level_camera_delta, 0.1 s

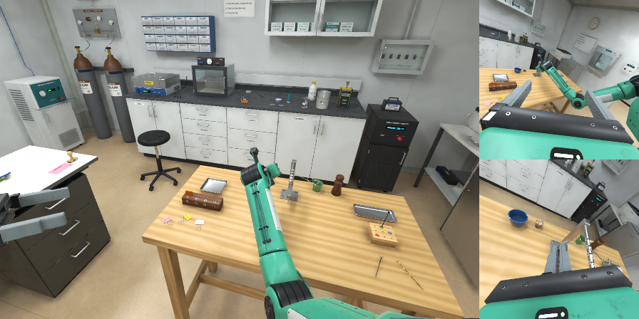R 136 529 793, 42 49 76, 81 -58 -7, 4. L -322 279 320, 84 11 53, 54 -20 -82, 110. Camera 704, 0 50 87, 100 0 0

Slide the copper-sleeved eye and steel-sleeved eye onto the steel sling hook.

R506499494500498505496 L500500500500500500500
